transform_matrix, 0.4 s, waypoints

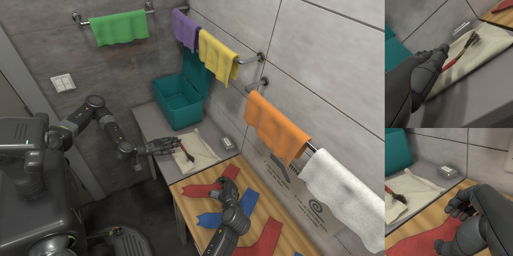R 589 -122 929, -24 64 -73, 89 45 11, 47, tips 15 16 124, 21 78 125, 4 78 125, -13 78 121, -28 80 109. L 482 178 845, 45 1 -89, -89 -1 -45, 28, tips 55 -104 74, 26 -141 100, 5 -153 101, -18 -144 98, -39 -119 90. Base. Camera 310 -476 1755, 30 61 -73, 90 -44 0
right matrix: -0.398 0.887 -0.236 0.589 0.627 0.450 0.636 -0.122 0.670 0.105 -0.735 0.929; gripper: 0.047; thumb: 0.015 0.016 0.124; index: 0.021 0.078 0.125; middle: 0.004 0.078 0.125; ring: -0.013 0.078 0.121; little: -0.028 0.080 0.109
left matrix: 0.008 -0.893 0.449 0.482 -1.000 -0.007 0.005 0.178 -0.001 -0.449 -0.893 0.845; gripper: 0.028; thumb: 0.055 -0.104 0.074; index: 0.026 -0.141 0.100; middle: 0.005 -0.153 0.101; ring: -0.018 -0.144 0.098; little: -0.039 -0.119 0.090
base: 0.000 0.000 0.000

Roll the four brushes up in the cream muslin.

right matrix: -0.400 0.886 -0.234 0.589 0.626 0.451 0.637 -0.122 0.670 0.108 -0.735 0.929; middle: 0.004 0.077 0.125; little: -0.027 0.080 0.109
left matrix: 0.008 -0.885 0.466 0.462 -1.000 -0.007 0.005 0.175 -0.001 -0.466 -0.885 0.822; gripper: 0.029; index: 0.027 -0.143 0.097; ring: -0.018 -0.145 0.098; little: -0.040 -0.123 0.085
